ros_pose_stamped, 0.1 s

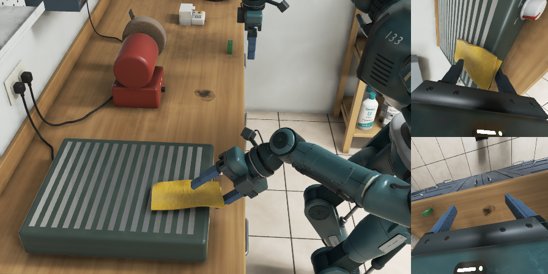R 429 -217 171, 0 0 -100, 0 100 0, 110. L 525 326 90, 77 6 -63, -63 -5 -77, 69. Camera 487 1044 818, 5 -78 -62, -100 -6 0
right_pose: {position: {x: 0.4287, y: -0.2169, z: 0.1715}, orientation: {x: 0.000, y: 1.000, z: 0.000, w: 0.000}}
right_gripper: {position: 0.1100}
left_pose: {position: {x: 0.5247, y: 0.3256, z: 0.0902}, orientation: {x: -0.666, y: 0.612, z: -0.290, w: 0.314}}
left_gripper: {position: 0.0694}

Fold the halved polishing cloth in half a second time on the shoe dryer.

right_pose: {position: {x: 0.4287, y: -0.2169, z: 0.1713}, orientation: {x: 0.000, y: 1.000, z: 0.000, w: 0.000}}
left_pose: {position: {x: 0.5237, y: 0.3255, z: 0.1053}, orientation: {x: -0.665, y: 0.613, z: -0.290, w: 0.314}}
